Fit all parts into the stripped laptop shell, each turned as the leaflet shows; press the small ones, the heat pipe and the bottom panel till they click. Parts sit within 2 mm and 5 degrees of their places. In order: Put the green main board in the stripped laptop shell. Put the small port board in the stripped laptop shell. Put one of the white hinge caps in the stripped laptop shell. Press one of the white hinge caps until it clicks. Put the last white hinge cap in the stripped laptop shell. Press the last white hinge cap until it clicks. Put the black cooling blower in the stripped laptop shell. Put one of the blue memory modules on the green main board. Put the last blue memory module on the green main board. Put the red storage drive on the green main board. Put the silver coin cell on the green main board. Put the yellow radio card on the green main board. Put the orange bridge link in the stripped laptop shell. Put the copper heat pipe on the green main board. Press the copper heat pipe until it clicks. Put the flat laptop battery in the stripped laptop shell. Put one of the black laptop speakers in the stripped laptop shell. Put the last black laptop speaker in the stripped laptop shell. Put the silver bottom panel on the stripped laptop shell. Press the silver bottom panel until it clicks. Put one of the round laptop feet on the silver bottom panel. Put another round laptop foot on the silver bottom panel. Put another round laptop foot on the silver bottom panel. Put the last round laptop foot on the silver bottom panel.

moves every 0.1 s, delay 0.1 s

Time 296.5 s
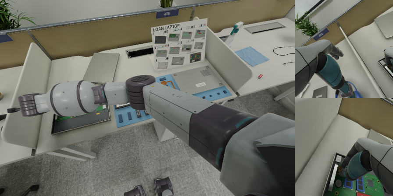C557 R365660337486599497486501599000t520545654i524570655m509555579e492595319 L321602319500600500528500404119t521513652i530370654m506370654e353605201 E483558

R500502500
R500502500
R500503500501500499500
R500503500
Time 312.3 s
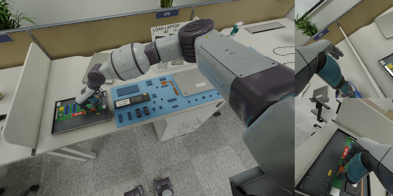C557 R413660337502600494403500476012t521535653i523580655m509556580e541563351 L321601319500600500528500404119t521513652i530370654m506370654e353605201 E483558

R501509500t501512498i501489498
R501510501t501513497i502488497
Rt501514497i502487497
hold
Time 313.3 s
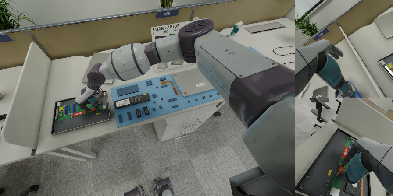C557 R413660336502600494403500476011t521535654i523580655m509555581e541563351 L321601319500600500528500404119t521513652i530370654m506370654e353605201 E483558

R502494501t500499500m499500509
R504488502i500501500m500500506
R513487507
R522492510m500500502e521493503
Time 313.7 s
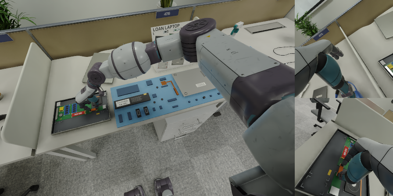C557 R415657337502600494403501476013t521535654i523582655m509555592e545561351 L321601319500600500528500404119t521513652i530370654m506370654e353605201 E483558

R517496507e516495502
R507499503e506498500
hold
hold
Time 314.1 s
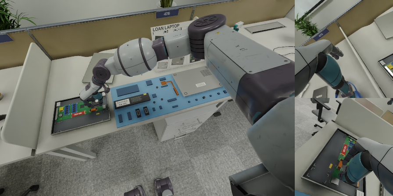C557 R420655340502600494403500476013t521535654i523582655m508554593e549560352 L321601319500600500528500404119t521513652i530370654m506370654e353605201 E483558

hold
R500500500
Rt500498500i499502501
Rt500488502i499514503
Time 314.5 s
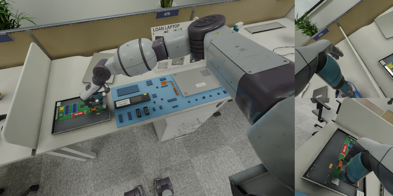C557 R420656340502600494403501476013t521535654i523582655m508555593e549560352 L321602319500600500528500404119t521513652i530370654m506370654e353605201 E483558

Rt500472502i498530501
Rt500460499i499535498
Rt501467497i500532495
Rt501478496
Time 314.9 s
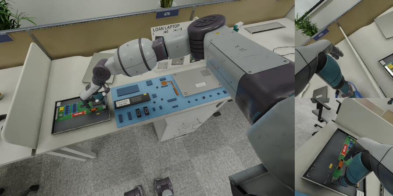C557 R420656340502600494403501476064t521501655i521616656m508555593e549560352 L321602319500600500528500404119t521513652i530370654m506370654e353605201 E483558

hold
Rt500496499
hold
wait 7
R512500506500504500500t500501500i500495501
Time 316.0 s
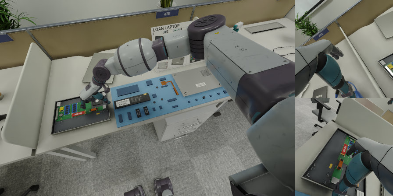C557 R420656340502600494403501476086t522486652i522629653m508555593e549560352 L321602319500600500528500404119t521513652i530370654m506370654e353605201 E483558

R526500512499510500500t500504501i500489502
R539500517499514500500t500508502i500487502e539487502
R545501519499516500500t500510501i500488501e544486500
R547500522500518501500t500511500i500489500e548488497
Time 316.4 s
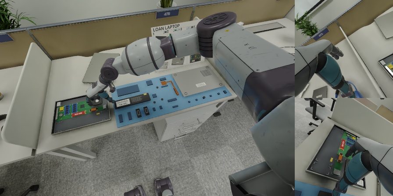C557 R432656345501600493400501490074t522492653i522617655m508555593e563555352 L321602319500600500528500404119t521513652i530370654m506370654e353605201 E483558

R548501521500518500500t500509500i500489500
R548501521499518500500i500490495
R548501522499518500500t500503499i501490489
R548501522500518500500t500505499i502491484e550505484
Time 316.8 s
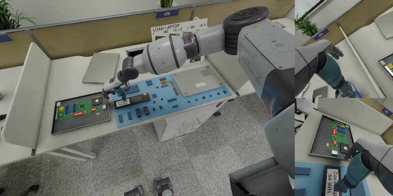C557 R452656354498600492402500517055t522502654i522601652m508555593e585555348 L321602319500600500528500404119t521513652i530370654m506370654e354605201 E483558

R548501522500518500500t499508500i502491486e548505482
R548500522500518500500t500509498e547506479
R548501521500518500500t501510491i501496497e544507478
R548500521500518500500t502511483i500497499e543505477
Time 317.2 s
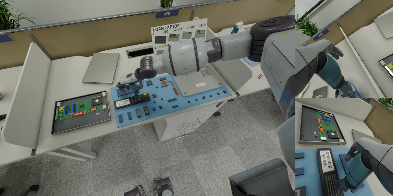C557 R472656363495600492410499543040t522512652i525591636m508555593e605557339 L321602319500600500528500404119t521513652i530370654m506370654e353605201 E483558

R548502521500518500500t502511483e540505476
R548500522500518500500t501510489e537502476
R548501521500518500500t500503502i501494499m500500498e534502476
R548502521500519500500t500497501i500499500m500500499e532502476
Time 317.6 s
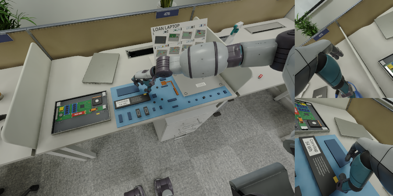C557 R493656372493600493424499565025t524526634i525588635m508555593e621559329 L321601319500600500528500404119t521513652i530370654m506370654e353605201 E483558

R548501522501519500500t500500498m500499500e530501476
R548500522501518500500t500502496m500500501e527499477
R548501521500518500500t500503497e525498478
R548502521500518500500t500503499i500498500e522498480
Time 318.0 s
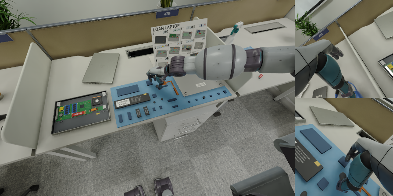C557 R513656381490599496444498583024t524527634i525587635m508554593e633558319 L321602319500600500528500404119t521513652i530370654m506370654e353605201 E483558

R548504521501518500500i500501500e519498481
R545506520501517500500t500501500e516499483
R540508518501516500500e512500487
R529513512500512500500
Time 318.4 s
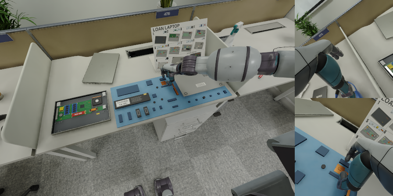C557 R533658390489599498467498595022t524529633i525588635m508555593e640558312 L321601319500600500528500404119t521513652i530370654m506370654e353605201 E483558

R517514508500508500500
R507510504501504500500
R502505501
hold
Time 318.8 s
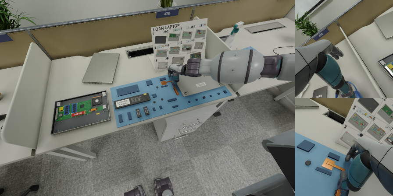C557 R539663392488599500477497597022t524529633i525588635m508555593e640559311 L321601319500600500528500404119t521513652i530370654m506370654e353605201 E483558

hold
Rt500501500i500498500
R498501499t500505500i500495500
R496501499t500508500i501492500
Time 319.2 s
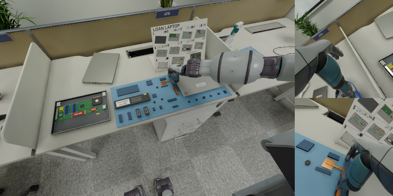C557 R539663393488599500477497597020t524530633i525586635m508555593e640559311 L321601319500600500528500404119t521513652i530370654m506370654e353605201 E483558

R495502498t500511500i501490500
R495502498i501490500
R495503499t500505500i501495500
R496504499t500504500i501496500
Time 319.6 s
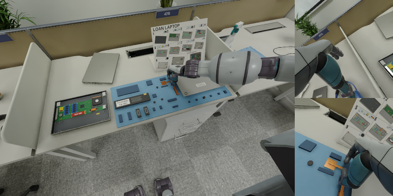C557 R537663392488599500477497597003t524541633i527575635m508555593e639561312 L321601319500600500528500404119t521513652i530370654m506370654e353605201 E483558

R498505499t500495499i500498499
R499506500t501502497i502490496m500500497
R500505500t500501500i500499500m500499500
R500505500m500500501
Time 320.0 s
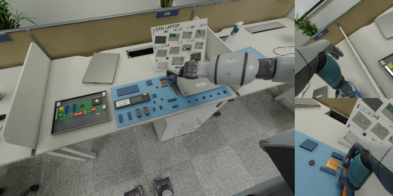C557 R536666392488599500477497597000t525542632i528568633m508554591e638562312 L321601319500600500528500404119t521513652i530370654m506370654e353605201 E483558

R500503500t500499501i499503502
R500502500t501507497i501493497m500500498
Rt500501500i500501500m501500500
Rt499501501i499503501m500500501
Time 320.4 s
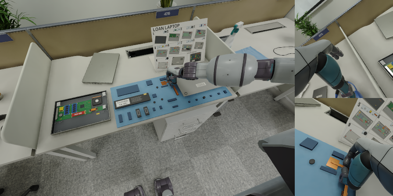C557 R536667392488599500477497597000t525544632i528569634m509554592e638562312 L321601319500600500528500404119t521513652i530370654m506370654e353605201 E483558

Ri499504502m500500501
Ri500501501
Rt500501500i500499500
Rt500505500i500495500
Ri500495500
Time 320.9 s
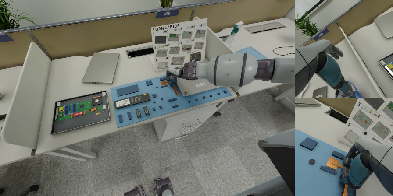C557 R536667392488599500477497597000t524545633i527571636m509554593e638562312 L321601319500600500528500404119t521513652i530370654m506370654e353605201 E483558

Rt500504500i501495500
Rt501501498i501498498
Rt501505496i501494496m500500497
Rt501509494i501491494m500499496
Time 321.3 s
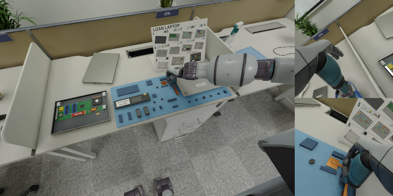C557 R536667392488599500477497597000t524546633i527569636m509554592e638562312 L321601319500600500528500404119t521513652i530370654m506370654e353605201 E483558

Rt501510495m500500496
Ri502491495m500500496
Rm500500496
Rm500500496
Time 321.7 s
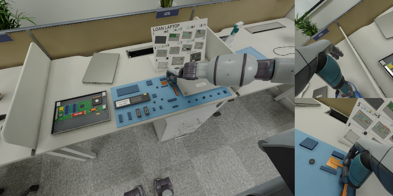C557 R536667392488599500477497597000t524546633i527569636m509554586e638562312 L321601319500600500528500404119t521513652i530370654m506370654e353605201 E483558

Rm500500496
hold
Rt501510495m500500496
hold
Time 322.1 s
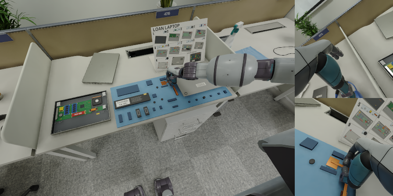C557 R536667392488599500477497597000t524546633i528569636m509554582e638562312 L321601319500600500528500404119t521513652i530370654m506370654e353605201 E483558

hold
R500499500m500502498
R500497500
R500494501
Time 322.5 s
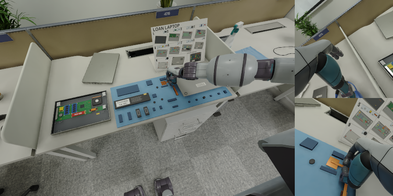C557 R536666392488599500477497597000t524546633i528569636m509556579e638562312 L321601319500600500528500404119t521513652i530370654m506370654e353605201 E483558

R500491501
R500490500
R500490499
R500494500
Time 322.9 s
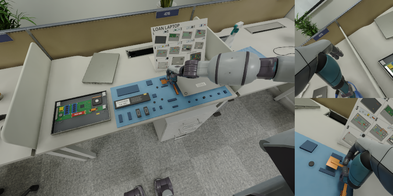C557 R537662392488599501477497597000t524546634i528569636m509556579e639561312 L321601319500600500528500404119t521513652i530370654m506370654e353605201 E483558

hold
hold
hold
R498492499
R495484498499498500500
